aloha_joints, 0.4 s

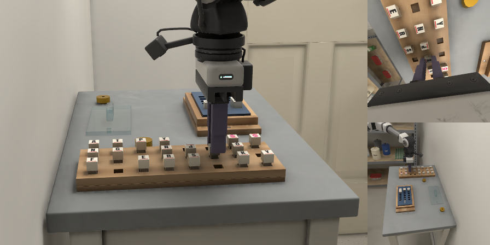R joints -46 96 95 119 86 83 129, 658 -97 903, 0 -1 -100, -36 -93 1, 16. Torso joints 651. Base. Camera 1052 552 1168, -44 -84 -30, -88 47 0
[-0.804, 1.682, 1.652, 2.069, 1.509, 1.441, 2.248, 0.14, 0.651, 0.000, 0.000, 0.000]

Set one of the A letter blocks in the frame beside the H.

[-0.808, 1.702, 1.622, 2.071, 1.479, 1.458, 2.241, 0.00, 0.651, 0.000, 0.000, 0.000]
